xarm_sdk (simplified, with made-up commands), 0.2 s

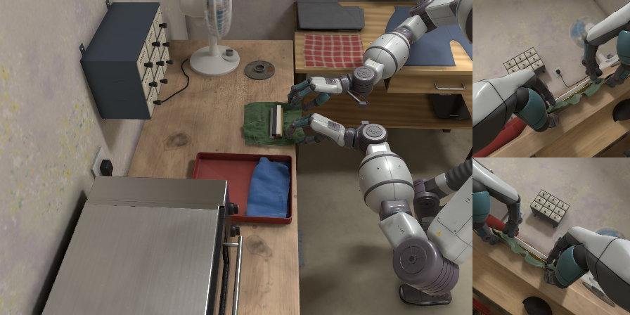R 626 -205 839, 73 16 -66, 64 15 75, 22, tips 21 35 154, 30 77 155, 6 78 154. L 629 -45 840, 73 -15 -66, -65 14 -75, 24, tips 22 -34 153, 30 -78 155, 6 -78 155. Base. Camera 700 984 1855, 9 -67 -74, -100 -9 -4
right.set_servo_cartesian([626.0, -205.4, 839.3, 131.3, 0.4, 102.6])
right.set_gripper_position(157)
right.move_thumb(21.2, 35.3, 153.6)
right.move_index(29.9, 76.9, 154.8)
right.move_middle(5.7, 78.4, 154.4)
left.set_servo_cartesian([629.0, -45.2, 839.6, -131.6, -0.1, -101.9])
left.set_gripper_position(173)
left.move_thumb(21.8, -33.5, 153.4)
left.move_index(29.9, -78.2, 154.7)
left.move_middle(6.0, -78.1, 154.6)
base.move(0.0, 0.0, 0.0)

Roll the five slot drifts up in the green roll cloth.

right.set_servo_cartesian([624.1, -206.2, 837.3, 131.3, 0.4, 102.6])
right.set_gripper_position(86)
right.move_thumb(21.2, 41.3, 153.6)
right.move_index(29.9, 70.9, 154.8)
right.move_middle(5.7, 73.4, 154.4)
left.set_servo_cartesian([626.8, -45.0, 837.6, -131.6, -0.1, -101.9])
left.set_gripper_position(110)
left.move_thumb(21.8, -38.5, 153.4)
left.move_index(30.0, -73.2, 154.7)
left.move_middle(6.0, -73.1, 154.6)
base.move(-0.1, 0.0, 0.0)
